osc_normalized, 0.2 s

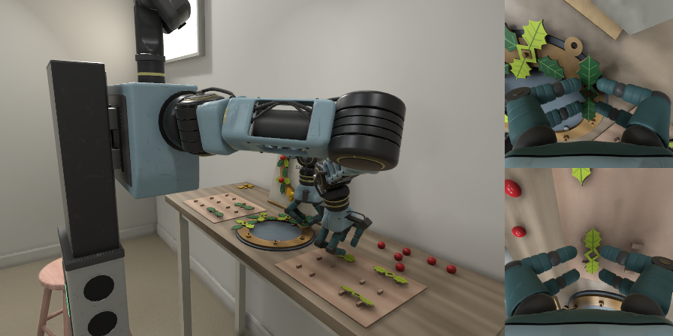R 437 -277 19, 28 0 -96, -96 -1 -28, 26, tips 19 -21 109, 19 21 109, -19 21 109, -19 -21 109. L 476 -104 17, 0 1 -100, 53 -85 0, 17, tips 19 16 108, 19 -16 108, -19 -16 109, -19 16 108. Base. Camera -178 -749 397, 56 80 -22, 82 -57 1

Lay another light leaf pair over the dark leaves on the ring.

[0.001, 0.011, 0.001, 0.000, 0.000, 0.000, 0.54, 0.000, 0.000, 0.000, 0.000, 0.000, 0.000, 0.000, 0.000, 0.000, 0.000, 0.000, 0.000, 0.001, 0.016, 0.001, 0.000, 0.000, 0.000, 0.97, 0.000, 0.000, 0.000, 0.000, 0.000, 0.000, 0.000, 0.000, 0.000, 0.000, 0.000, 0.000, 0.000, 0.000, 0.000]
